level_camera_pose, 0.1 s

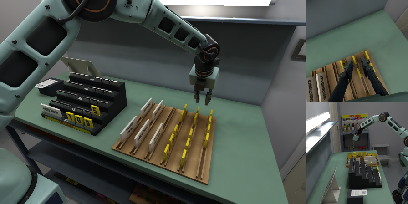R 228 367 606, 22 90 37, 86 -1 -50, 30. Base. Camera 505, 0 53 85, 100 -1 0
R557592402522590537586499450030 B500500500

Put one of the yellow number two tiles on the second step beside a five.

R568596402519589542591500459030
